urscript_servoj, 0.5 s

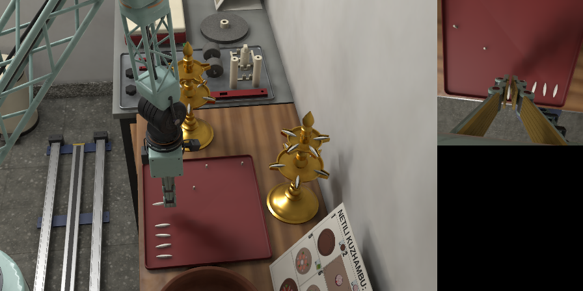R joints 54 43 133 -1 4 38, 360 -449 70, 0 0 -100, -100 1 0, 6. Torso joints 220. Camera -563 -461 1283, 67 -9 -74, -11 -99 2
servoj([0.9375, 0.7483, 2.3170, -0.0128, 0.0715, 0.6548])
rq_move(247)
set_torso([0.220])

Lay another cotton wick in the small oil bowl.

servoj([0.8701, 0.6732, 2.2622, -0.0054, 0.2032, 0.3329])
rq_move(246)
